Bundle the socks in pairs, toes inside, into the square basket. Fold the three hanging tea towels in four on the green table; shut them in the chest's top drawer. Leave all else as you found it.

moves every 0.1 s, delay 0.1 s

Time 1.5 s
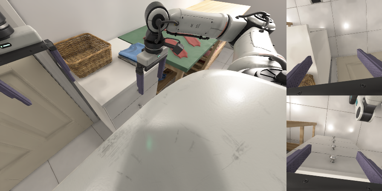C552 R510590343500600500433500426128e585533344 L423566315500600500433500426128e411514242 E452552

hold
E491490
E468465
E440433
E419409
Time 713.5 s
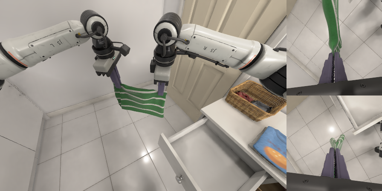C545 R521582342507598516477517404004e584531302 L471582355508598516477518404003e407530300 E500545

B500500419
B500500418
B500500419
B500500420
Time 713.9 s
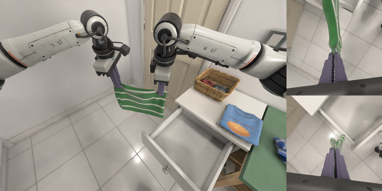C545 R521582342507598516477517404004e584531302 L471582355507598516477517404003e407530300 E500545

B500500421
B500500422
B500500425
B500500428
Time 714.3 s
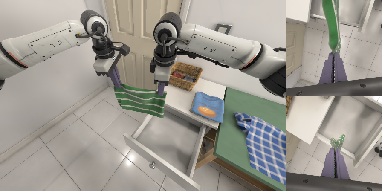C545 R521582342507598516477517404004e584531303 L471582355507598516477518404003e407530300 E500545

B500500432
B500500437
B500500443
B500500448
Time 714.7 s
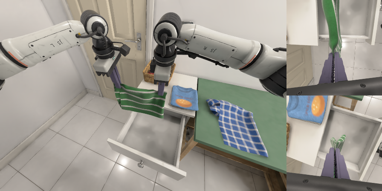C545 R521582342507598516477517404004e584531303 L471582355507598516477518404003e406530300 E500545

L499500500 B500500453
B500500459
R499500500 B500500467
B500500474
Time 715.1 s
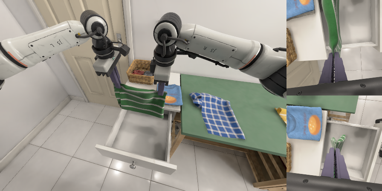C545 R521582342507598516477517404004e584531303 L471582355507598516477518404003e406530300 E500545

L499500500 B500500481
B500500488
R499500500 L499500499
hold
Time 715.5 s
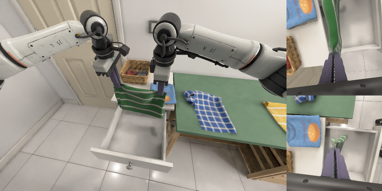C545 R521582342507598516477517404004e584531303 L471582354507598516477518404003e406530300 E500545

hold
hold
hold
hold
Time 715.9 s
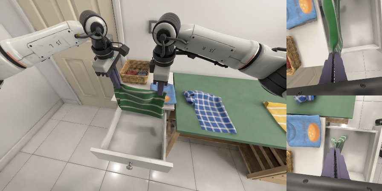C545 R521582342507598516477517404004e584531303 L471582354508598516477518404003e406530300 E500545

hold
hold
hold
hold
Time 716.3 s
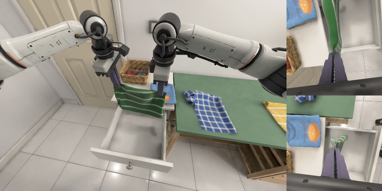C545 R521582342507598516477517404004e584531303 L471582354508598516477518404003e406530300 E500545

hold
hold
hold
hold
hold
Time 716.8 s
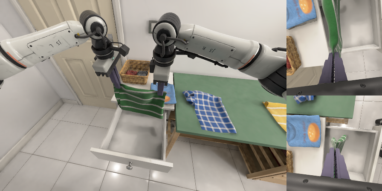C545 R521582342507598516477517404004e584531303 L471582354508598516477518404003e406530300 E500545

hold
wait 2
R499509500e499510501 L499509500
R498517501501499500500e500515501 L497518501501499500500
R498522502e500514500 L496522502e497507499
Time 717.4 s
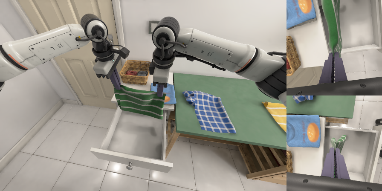C545 R520586342507598517478518404004e583535303 L470586355507598517478518404003e405533300 E500545

R498523503502499499500 L497523501501499499500e494511498
R498523504502499500500e500506500 L498523502502499499500e495514497
R498525504502498500500e501512499 L497525502502499500500
R499526506 L497526503502498500500
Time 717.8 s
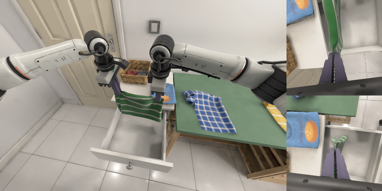C545 R520597344508598519480520404004e584539303 L469596356508598519479520404003e403538299 E500545

R499527507502499500500 L498527504
R499526507502498500500 L499527504502499499500
R500526507502498500500 L499527504502499499500
R501526507502499500500 L499526504502498500500
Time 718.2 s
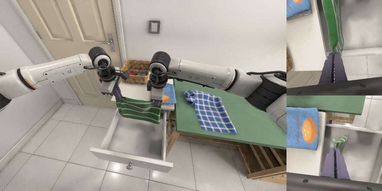C545 R519609347507597521482522404004e583545302 L468608357508597522482523404003e402543298 E500545

R501526508502499500500 L500526505502498500500
R501526511502499499500 L501526509
R502524513502500499500 L502524512502500499500
R502523514502500500500 L502524513
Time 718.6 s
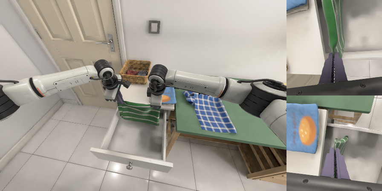C545 R520620352508597524483525405004e581551302 L469620361508597524484525404003e405549298 E500545

R502522513502500500500 L502523514502500500500
R502521510502500500500 L502521511502500500500
R501521505502500500500 L501520506502500500500
R500520500 L500519500
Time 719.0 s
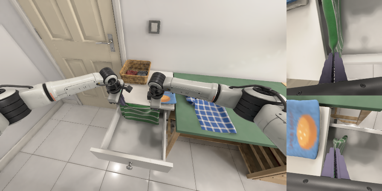C545 R521630356508596526484527405004e580555301 L469630365508596526484527405003e408553299 E500545

R499517497 L499518497
R500510497 L499511497
hold
hold
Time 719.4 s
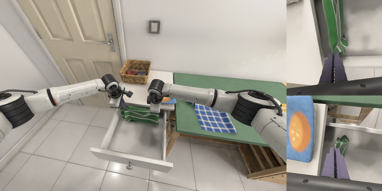C545 R521635355508596527484528405004e579558300 L469635364508596526484527405003e408556298 E500545

hold
R500500500
hold
hold
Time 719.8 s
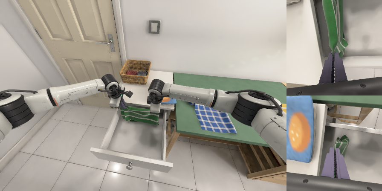C545 R521635355508596526484528405004e579558300 L469635364508596526484527405003e408556298 E500545

hold
R498504493 L499504493
R497508485499500500500 L497508486499500500500
R497510481498500500500 L496510482
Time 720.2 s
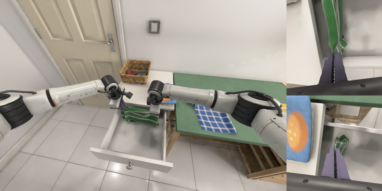C545 R520637352508596526484527405004e580559300 L469637361508596526484527405003e407556297 E500545

R497510482498500501500 L497510481498501500500
R497512481497500501500 L497512480497501500500
R497513480 L497514480
R497514480498500500500e501514494 L496515480498500501500
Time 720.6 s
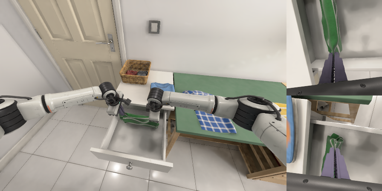C545 R518642343507597523483524404004e581562298 L467642353508597523483524404003e403559294 E500545

R496516479497500500500e500521490 L496515480497500501500
R497517480e500524488 L496517480
R496518480498500500500e500524487 L496518480498500500500
R497518480497500501500e499522488 L497518479497500500500
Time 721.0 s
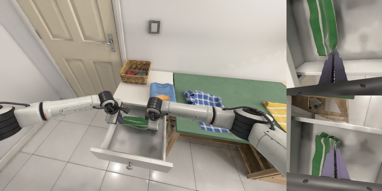C545 R517649334507598519484520403004e581572293 L465650344507598519483520404003e400562291 E500545

R496518480e499520488 L497518480497500501500
R497519479497501500500e498518488 L496519480497501501500
R496519479496501500500e497515490 L496519480496501501500
R496519481496500501500e498512491 L496519480495500500500
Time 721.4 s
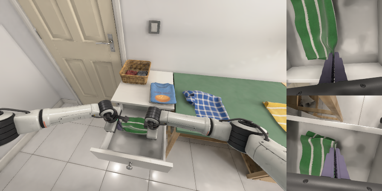C545 R515658325506599514483515403004e580580288 L464658335506599515482515403003e399565289 E500545

R496519481495500501500 L497519481495500500500
R497517481495500501500 L497518481496500501500
R497516481496500501500 L497517481496500501500
R497514481496500501500 L497513481495501501500
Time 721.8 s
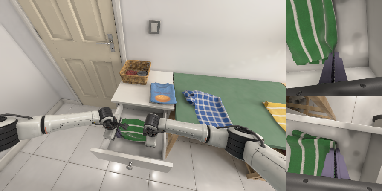C545 R514666317505600508483508402004e579585285 L462666326505600508482509402003e399568287 E500545

R497512480495500501500 L497511481495501501500
R497510481494501501500 L497509481495500501500
R497509482494501501500 L497508482495500501500
R499506488 L498505489
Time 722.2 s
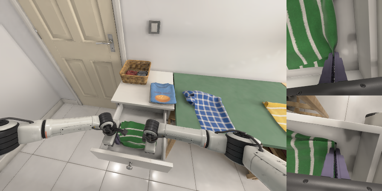C545 R512670309503600501482501402004e579587283 L461670318504600500482501402003e399570286 E500545

R500504494
hold
hold
R501503496499499500510 L500500499500500500510
R500503494499499500516e500506495 L500499497500500500517
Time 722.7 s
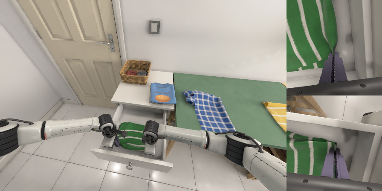C545 R512670308503600500482501402004e579587283 L460671317504600500482501402003e398570285 E500545

R500503494e499508493 L499499496
R500502495499500500526e499506494 L499499496500500500527
R500502494e499504495 L499499496
R500499496e500504496 L499498496
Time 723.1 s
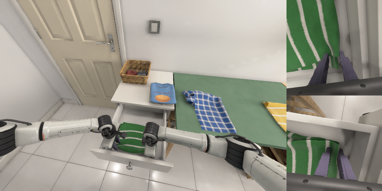C545 R512670305503600499483500402030e579590280 L460670315504600500482501402030e397570284 E500545

R499492495e501505495 L498493494
R499486493e501506493 L499487493
R499481495e501504495 L499481496
R500477499e500501498 L500477498
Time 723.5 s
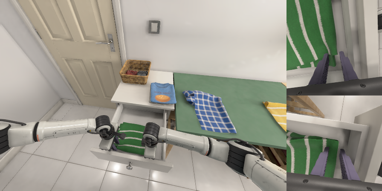C545 R511664303503600499483500402030e579592278 L459664313504600500482501402030e394568284 E500545

R500476500e499500500 L500476499
R500475501e499499502 L500475501
R501472505e498496506 L501471505
R501468509 L502467509
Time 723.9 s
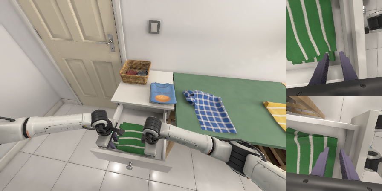C545 R511652304503600500482500402030e580591278 L460652314504600500482501402030e392562284 E500545

R501467510 L502466510
R502467511 L501465511e501482508
R502467512 L502465511
R502469511 L502468510
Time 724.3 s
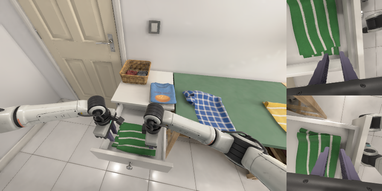C545 R512638309503600500482500402030e579586284 L461637318504600500482501402030e391555287 E500545

R501481506 L501481506
L500494502
hold
hold
hold
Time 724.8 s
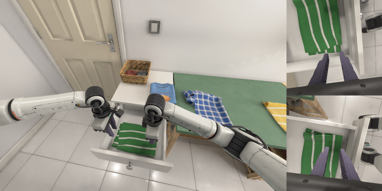C545 R512633310503600499483500402030e578585285 L461632320504600500482501402030e391553288 E500545

R505498505500495500504 L504499496500495500504
R510496511500490500510 L509498492500490500510
R512496514500488500500 L511497491500488501500
R511495515501487500515 L512496491500487501510
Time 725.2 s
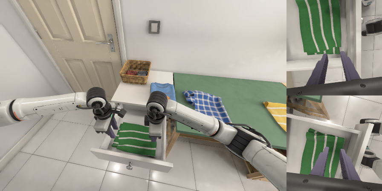C545 R516632314503600500495500400040e581582287 L464631317503600500494501400040e393554289 E500545

R511495515501486500500 L514496490500486500500
R512495515500486500504 L514496489499485500504
R511495516500485500500 L516496490499484500500
R511494517501484500500 L518495489500484501500
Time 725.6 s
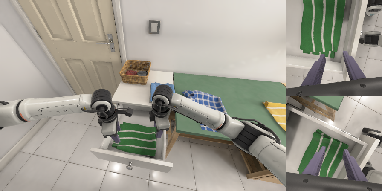C545 R521629321503600501517500402051e585577289 L470629313503600500517500402050e397555291 E500545

R511495517501484501500 L518495489500484501500
R510495517501484501500 L519495489500484500500
R510494517500483500500 L521495489500483500500
R509494517500483500500 L522495489500483501500
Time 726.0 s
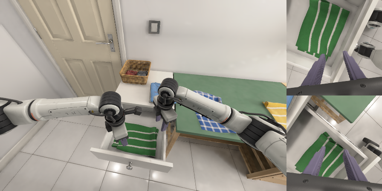C545 R525627329502600502542501409051e588572291 L479627307502600501542501409050e404558295 E500545

R508495517501483500500 L523495490500483501500
R507495516501483500500 L524494491500483500500
R505494515501483501500 L524494491500483500500
R505494514501483501500 L525495491500483501500
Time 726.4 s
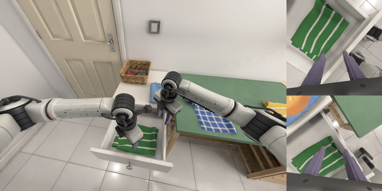C545 R529624336501600503564502424051e590568292 L490624303500600502564501423050e414560299 E500545

R505494514501483500500 L526495492500483501500
R504495513500483500500 L526494493500483500500
R502495512500484500500 L526495494500483500500
R502495511501484500500 L526495495500484500500
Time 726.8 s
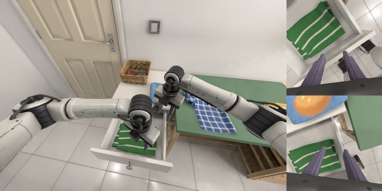C545 R531622342500600504582502443051e590565294 L501622300499600501582502443050e427562302 E500545

R502495509501485501500 L525495496500485500500
R502495509501486501500 L525495497500485500500
R501495508501486500500 L524496498500486500500e526496503
R500496507500486500500 L523496498500487500500e524490504
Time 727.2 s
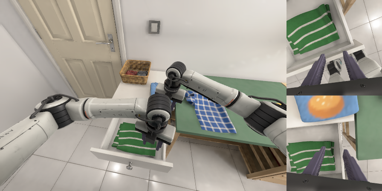C545 R531620346498600504593504463051e590562295 L512620298498600501593502463050e439562303 E500545

R500496506500488500500 L522496499500488500500e522487504
R500496504501489500500 L520496500500489500500e520491502
R501498503 L512498499500493500500
R501499501500498500500
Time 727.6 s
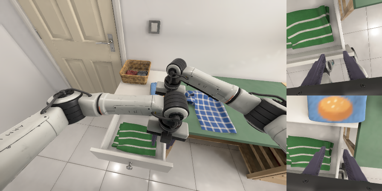C545 R531618348497600505597504478051e590560296 L520618298497600500598503479050e448558304 E500545

R500500500
hold
hold
B500500497
B500500490
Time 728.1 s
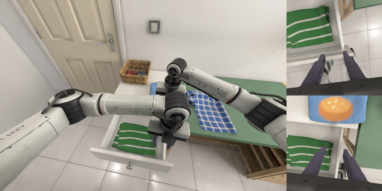C545 R531618348497600504598504478051e590560296 L520618298497600500598503479050e448558304 E500545

B500500483
B500500477
B500500470
B500500463
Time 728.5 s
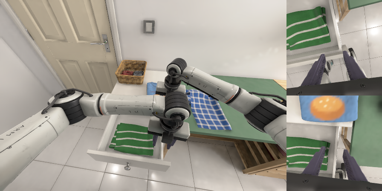C545 R531618348497600504598504478051e591560295 L520618298497600500598503479050e449558304 E500545

R501500500 L501500500 B500500457
B500500452
B500500447
B500500442
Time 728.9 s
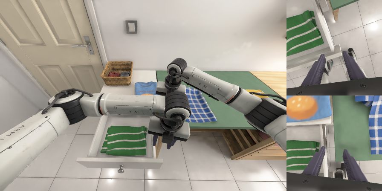C545 R532618348497600504598504478051e592560294 L520618298497600500598503479050e450558305 E500545

B500500437
R501500500500501500500 B500500432
B500500429
B500500426
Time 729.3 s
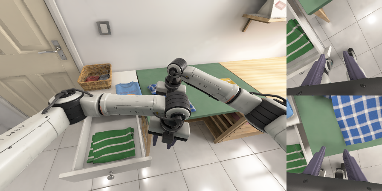C545 R532618348497600504597504478051e592560293 L520618298497600500598503478050e450558305 E500545

B500500423
L501499500500501500500 B500500421
B500500419
L500500500 B500500418
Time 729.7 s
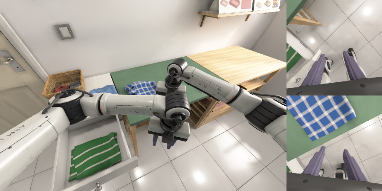C545 R532618348497600504597504478051e593560293 L521618298497600500597503478050e451558305 E500545

B500500418
B500500418
B500500419
B500500421
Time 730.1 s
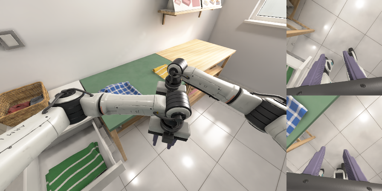C545 R532618348497600504597504478051e593560293 L521618298497600500597503478050e451558305 E500545

B500500423
B500500425
B500500427
B500500431
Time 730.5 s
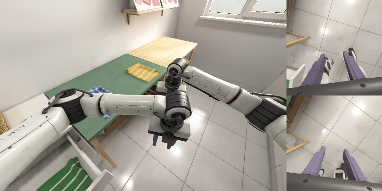C545 R532618348497600504597504478051e592560293 L521618298497600500597503478050e450558305 E500545

B500500435
B500500440
B500500445
B500500450
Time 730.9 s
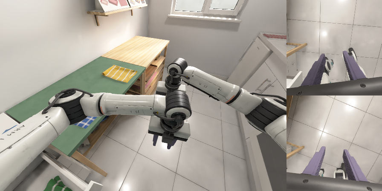C545 R532618348497600504597504478051e592560294 L521618298497600500597503478050e450558305 E500545

B500500455
R499500500 B500500462
L499500500 B500500468
B500500474
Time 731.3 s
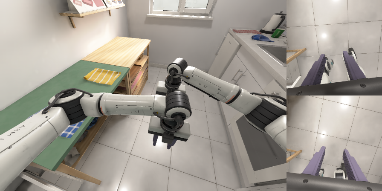C545 R532618348497600504597504478051e591560295 L520618298497600500597503478050e449558304 E500545

B500500481
R500500500500499500500 L500500500500499500500 B500500488
R499500500
B502500499
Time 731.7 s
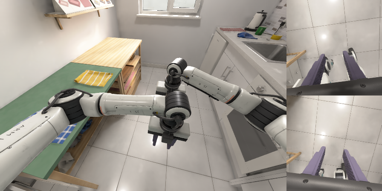C545 R532618348497600504598504478051e590560296 L520618298497600500598503478050e448558304 E500545

B506500500
B512500500
B517500500
B522500500
